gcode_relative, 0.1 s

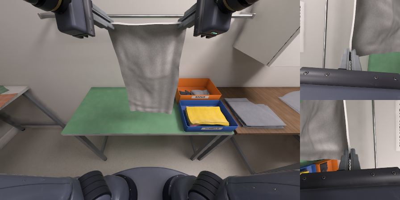R 401 -90 576, 82 34 -47, 50 0 87, 3. L 402 118 576, 82 -34 -47, -50 0 -87, 3. Base. Head 0 45. Camera 52 1 623, 71 0 -71, 0 -100 0

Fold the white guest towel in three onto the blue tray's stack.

T1 G91 G1 X0.1 Y-0.7 Z-0.1 A0.0 B0.0 C0.0 S0.0
T2 G91 G1 X0.1 Y-0.7 Z0.0 A0.0 B0.0 C0.0 S4.8
M100 (base) -0.4 -30.7 0.0
